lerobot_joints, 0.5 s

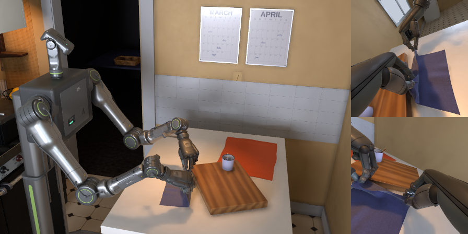R joints 31 4 93 22 -72 4, 751 -111 1005, 14 33 -93, 95 21 22, 0, tips 17 48 149, 30 59 150, 8 61 150, -12 51 66, -26 50 60. L joints 37 1 88 32 -88 -33, 712 59 1007, 5 -9 -99, -59 80 -11, 0, tips 18 -48 147, 27 -67 148, 7 -66 149, -12 -51 67, -26 -50 60. Torso joints 869. Camera 1033 -1508 1992, -22 89 -39, 97 24 1
{"right_j1.pos": 30.7, "right_j2.pos": 3.8, "right_j3.pos": 92.8, "right_j4.pos": 22.5, "right_j5.pos": -71.7, "right_j6.pos": 4.2, "right_grip.pos": 0, "right_thumb_x.pos": 16.5, "right_thumb_y.pos": 47.7, "right_thumb_z.pos": 148.8, "right_index_x.pos": 29.6, "right_index_y.pos": 59.5, "right_index_z.pos": 149.5, "right_middle_x.pos": 8.3, "right_middle_y.pos": 61.2, "right_middle_z.pos": 150.1, "right_ring_x.pos": -11.9, "right_ring_y.pos": 51.1, "right_ring_z.pos": 66.4, "right_little_x.pos": -26.1, "right_little_y.pos": 49.6, "right_little_z.pos": 60.2, "left_j1.pos": 37.3, "left_j2.pos": 0.8, "left_j3.pos": 87.6, "left_j4.pos": 32.1, "left_j5.pos": -88.2, "left_j6.pos": -33.5, "left_grip.pos": 0, "left_thumb_x.pos": 18.2, "left_thumb_y.pos": -48.3, "left_thumb_z.pos": 146.8, "left_index_x.pos": 27.5, "left_index_y.pos": -66.5, "left_index_z.pos": 148.0, "left_middle_x.pos": 7.0, "left_middle_y.pos": -65.8, "left_middle_z.pos": 148.6, "left_ring_x.pos": -12.0, "left_ring_y.pos": -51.3, "left_ring_z.pos": 66.5, "left_little_x.pos": -26.3, "left_little_y.pos": -50.1, "left_little_z.pos": 60.4, "t1.pos": 868.5}

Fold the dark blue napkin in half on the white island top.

{"right_j1.pos": 33.6, "right_j2.pos": 2.8, "right_j3.pos": 83.8, "right_j4.pos": 19.6, "right_j5.pos": -66.3, "right_j6.pos": 2.0, "right_grip.pos": 0, "right_thumb_x.pos": 19.2, "right_thumb_y.pos": 65.6, "right_thumb_z.pos": 142.6, "right_index_x.pos": 26.1, "right_index_y.pos": 49.9, "right_index_z.pos": 145.7, "right_middle_x.pos": 7.0, "right_middle_y.pos": 52.1, "right_middle_z.pos": 145.5, "right_ring_x.pos": -12.2, "right_ring_y.pos": 50.9, "right_ring_z.pos": 66.9, "right_little_x.pos": -25.6, "right_little_y.pos": 49.4, "right_little_z.pos": 60.4, "left_j1.pos": 39.8, "left_j2.pos": 2.0, "left_j3.pos": 78.5, "left_j4.pos": 32.2, "left_j5.pos": -82.3, "left_j6.pos": -35.9, "left_grip.pos": 0, "left_thumb_x.pos": 19.2, "left_thumb_y.pos": -60.2, "left_thumb_z.pos": 142.6, "left_index_x.pos": 26.7, "left_index_y.pos": -61.7, "left_index_z.pos": 146.5, "left_middle_x.pos": 7.2, "left_middle_y.pos": -60.0, "left_middle_z.pos": 145.5, "left_ring_x.pos": -12.0, "left_ring_y.pos": -51.3, "left_ring_z.pos": 66.8, "left_little_x.pos": -25.5, "left_little_y.pos": -49.3, "left_little_z.pos": 60.5, "t1.pos": 868.6}
